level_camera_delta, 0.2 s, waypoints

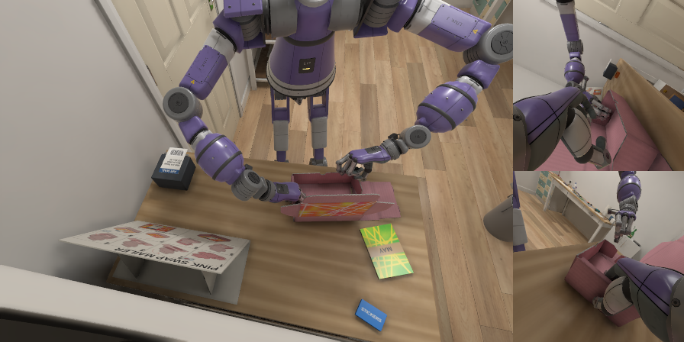R 38 800 375, 14 99 1, 98 -14 14, 3, tips 15 47 122, 21 66 124, 4 64 124, -13 63 120. L 225 739 416, -42 80 -44, 91 39 -14, 22, tips 17 -21 106, 17 -73 107, 6 -44 74, -10 -40 66. Base. Camera 828, -8 84 53, 100 10 0

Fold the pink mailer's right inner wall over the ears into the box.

R499501500501499501498t502521490i500485495m500493497r500498499 L501500500t500501500i500500500m500500500r500499500 B500500500
